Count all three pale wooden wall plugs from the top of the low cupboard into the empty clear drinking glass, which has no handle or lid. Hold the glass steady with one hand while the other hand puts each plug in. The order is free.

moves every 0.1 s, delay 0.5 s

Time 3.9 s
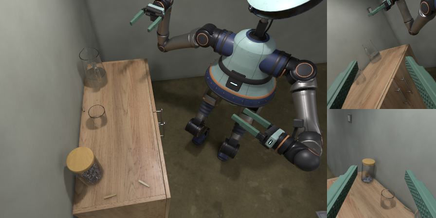C553 R477629456451508413413496549080e505695516 L570648356435507575571539558080e653686349

hold
R500502495500499500500
R500504486501498500500
R500508473501496499500
R501511460502494498500
R501514451502493498500
R500515448502493499500
R500515447502492499500
R501515447502492499500
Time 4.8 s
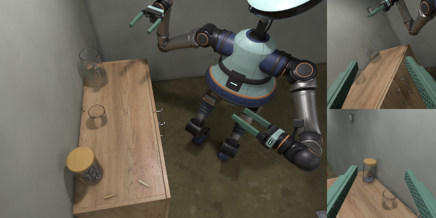C553 R477630452453508412412496547080e505695516 L570648357435507575571539558080e653686349

R501515446502492499500
R501514447502492499500
R500513453502493499500
R500511462502495499500e487459503
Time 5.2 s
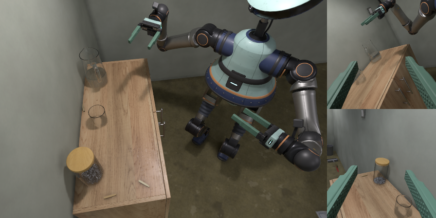C553 R477636431463512408407497537080e504693516 L570648356435507575571539558080e653686349

R499509469501496499500e490465501
R498508471501496499500e489490483
R498509465501495499500e487517462
R499512458502494499500
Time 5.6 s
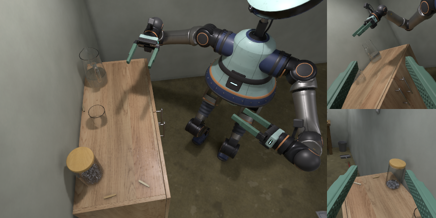C553 R478642408474516405403497526080e498683517 L570648356435507575571539558080e653686349

R500513454503493500500
R500514451503493500500
R499515448502493499500
R499515447502493499500
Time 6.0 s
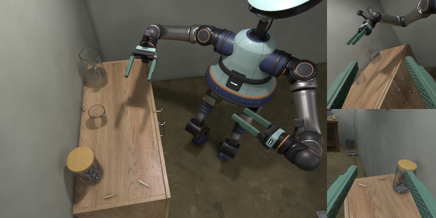C553 R478647393481519404402498519080e493671514 L570648357435507575571539558080e653686349

R500515448503493499500
R499515449503493500500
R498515448502493500500
R498516448502493499500
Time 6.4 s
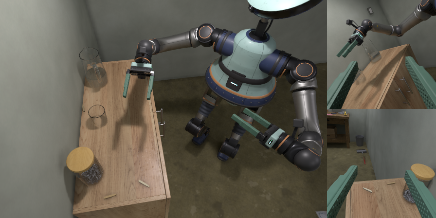C553 R478652372492523403400498508080e489680491 L570648357435507575571539558080e653686349

R498515450503493499500
R497514454503494500500
R497512462502495500500
R498510473501497500500
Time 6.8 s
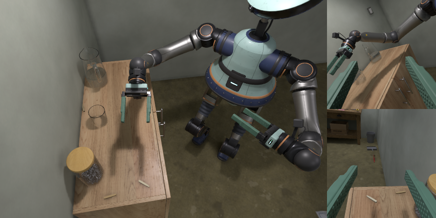C553 R479659349504527404400499496080e491681468 L570648356435507575571539558080e653686349

R497505486
R498502495500500499500
hold
hold
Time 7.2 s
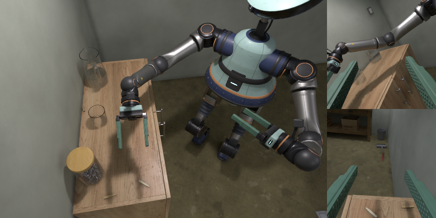C553 R480665327515531406401499484080e498674446 L570648356435507575571539558080e653686349

hold
hold
hold
R499500501
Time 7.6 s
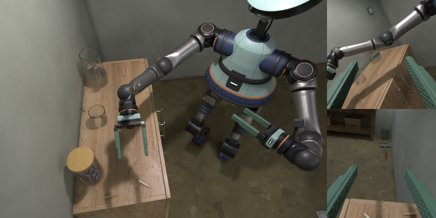C553 R479667322518532407402500482080e503669437 L570648356435507575571539558080e653686349

hold
R499500500
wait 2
R500501500
R500503500e500505500 L500503500e500504500
R500508500e500510500 L500509500e500509500
